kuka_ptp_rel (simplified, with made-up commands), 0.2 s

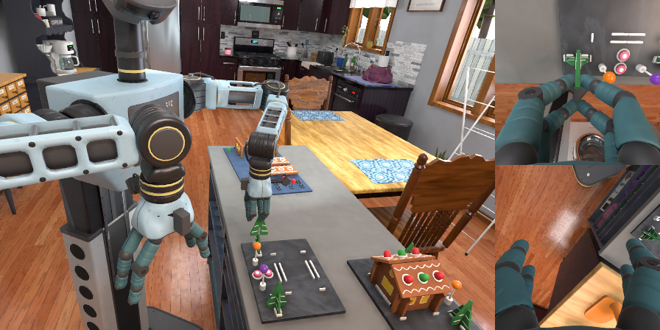R joints -14 101 29 134 -72 93 160, 332 -291 290, 0 0 -100, 36 93 0, 112, tips 19 -66 131, 19 66 131, -19 66 131, -19 -66 131. L joints 90 42 -103 124 -97 80 25, 358 107 142, 0 0 -100, 53 -85 0, 0, tips 19 8 131, 19 -8 131, -19 -6 130, -19 6 130. Torso joints 780. Base. Camera 557 -601 653, -29 86 -43, 93 35 8

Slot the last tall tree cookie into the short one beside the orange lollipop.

L: PTP_REL {A1 -0.15, A2 0.01, A3 -0.08, A4 -0.16, A5 -0.14, A6 -0.09, A7 0.38}
L: GRIP(0.1)
